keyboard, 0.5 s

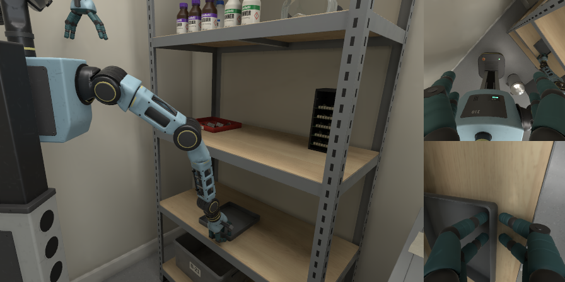R 63 693 935, 31 89 33, -60 46 -66, 15, tips 19 -17 131, 19 14 130, -19 14 129, -19 -17 131. L -488 -119 1041, 0 100 0, 100 0 -2, 112, tips 19 66 131, 19 -66 131, -19 -66 131, -19 66 131. Camera 1235, 1 27 96, 100 -2 0

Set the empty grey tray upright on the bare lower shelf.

R> a6 r46 s7 z36 thumb 0 -16 0 index 0 18 0 middle 0 18 0 ring 0 -16 0
